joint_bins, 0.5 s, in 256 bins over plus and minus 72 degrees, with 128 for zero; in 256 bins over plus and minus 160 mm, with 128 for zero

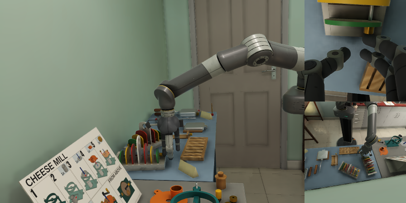R joints -69 71 -53 71 36 76 53, 571 445 895, 0 0 -100, 47 -88 0, 16, tips 0 -21 176, 30 21 178, 0 19 178, -30 72 178. Torso joints 838. Base. Camera -89 1503 1395, 56 -80 -20, -83 -56 -8

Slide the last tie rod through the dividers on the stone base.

123 126 128 137 129 122 118 28 128 128 128 128 128 129 128 128 128 128 128 128 128 128 128 128
